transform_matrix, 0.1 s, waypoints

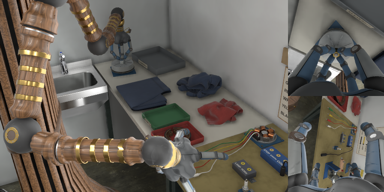R 461 -478 206, 48 55 -68, 88 -31 37, 195, tips 0 -110 179, 109 0 179, 0 109 179, -109 0 179. L 328 750 96, 0 -1 -100, 100 7 0, 19, tips 0 20 177, 18 2 176, 1 -19 176, -18 -2 176. Base. Camera 219 -1336 962, 10 87 -49, 99 -14 -5
right matrix: 0.014 0.876 0.483 0.461 0.775 -0.315 0.548 -0.478 0.632 0.367 -0.683 0.206; gripper: 0.195; thumb: 0.000 -0.110 0.179; index: 0.109 0.000 0.179; middle: 0.000 0.109 0.179; ring: -0.109 0.000 0.179
left matrix: -0.065 0.998 0.001 0.328 0.998 0.065 -0.008 0.750 -0.008 0.001 -1.000 0.096; gripper: 0.019; thumb: 0.000 0.020 0.177; index: 0.018 0.002 0.176; middle: 0.001 -0.019 0.176; ring: -0.018 -0.002 0.176
base: 0.000 0.000 0.000

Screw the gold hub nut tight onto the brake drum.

right matrix: 0.014 0.875 0.483 0.461 0.775 -0.315 0.548 -0.478 0.632 0.367 -0.683 0.206
left matrix: 0.521 0.854 0.000 0.328 0.854 -0.521 -0.004 0.750 -0.003 0.002 -1.000 0.097; gripper: 0.005; thumb: 0.000 -0.005 0.161; index: -0.018 -0.002 0.150; middle: 0.000 0.016 0.150; ring: 0.017 0.002 0.151
